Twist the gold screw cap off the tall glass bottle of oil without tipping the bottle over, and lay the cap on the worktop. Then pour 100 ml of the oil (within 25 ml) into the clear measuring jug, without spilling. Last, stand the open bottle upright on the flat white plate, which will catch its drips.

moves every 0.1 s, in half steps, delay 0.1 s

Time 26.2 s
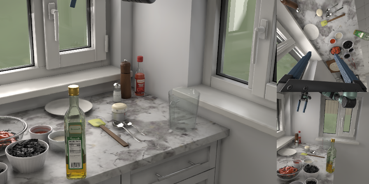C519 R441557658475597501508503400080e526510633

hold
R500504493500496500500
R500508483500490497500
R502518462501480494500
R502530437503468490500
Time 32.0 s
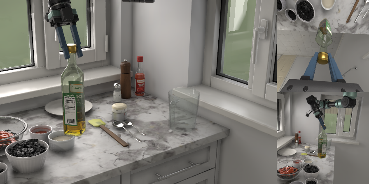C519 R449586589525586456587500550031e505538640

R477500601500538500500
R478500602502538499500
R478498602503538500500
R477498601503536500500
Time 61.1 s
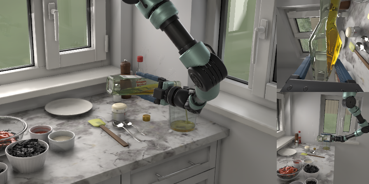C519 R497626641423496564491600496061e544584539

R499546498515500472500
R501548502515500469500
R504542502513500473500
R503526500508500484500
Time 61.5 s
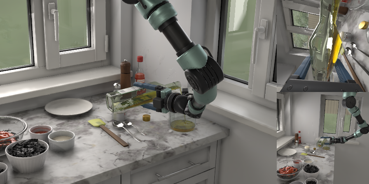C519 R497636641423506564513599507061e542586541

hold
R500500500
hold
hold
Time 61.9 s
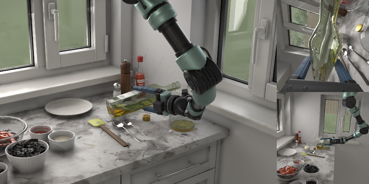C519 R497637641424507564515598508061e542587541

hold
hold
hold
hold
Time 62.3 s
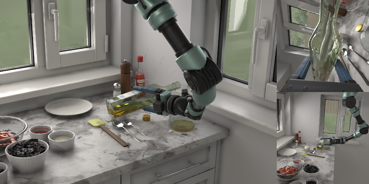C519 R497637641424507564515599508061e542587541

hold
hold
hold
hold
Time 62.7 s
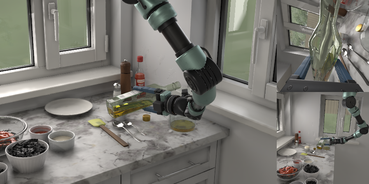C519 R497637641424507564515599508061e542587541

hold
hold
R497498502502500496500
R492496506506498488500
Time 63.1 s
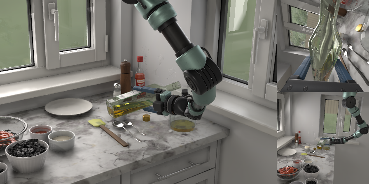C519 R497637641424507564516598509061e542586541

R485494511510496480500e500500500
R479490515516494474500
R478490518519494472500
R478492518518492470500
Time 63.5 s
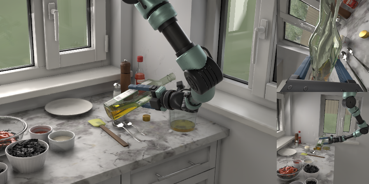C519 R493636644423515562534592520061e542586541

R478492518518492470500
R478490518518494470500
R478490518519494472500
R477490516519494472500
